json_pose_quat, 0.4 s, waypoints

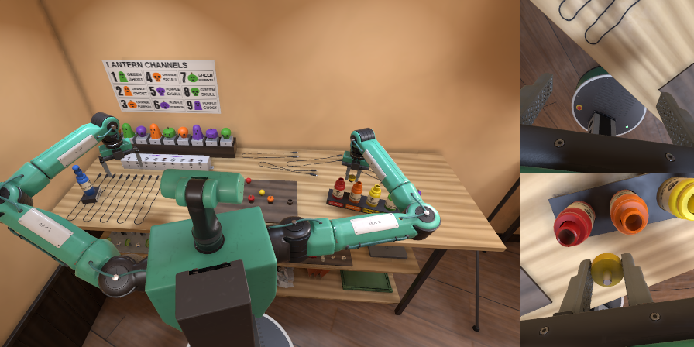R 393 -629 188, 0 1 -100, -57 -82 0, 30. L 558 308 303, 0 0 -100, 29 -96 0, 110. Base. Camera -415 -48 1010, 74 -15 -65, -22 -97 -2
{"right": {"position": [0.393, -0.629, 0.188], "rotation": [0.003, -0.955, 0.296, 0.002], "gripper": 0.030}, "left": {"position": [0.558, 0.308, 0.303], "rotation": [0.002, 0.989, 0.149, -0.001], "gripper": 0.110}, "base": [0.000, 0.000, 0.000]}

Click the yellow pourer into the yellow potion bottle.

{"right": {"position": [0.362, -0.729, 0.188], "rotation": [-0.001, -0.949, 0.315, 0.002], "gripper": 0.001}}
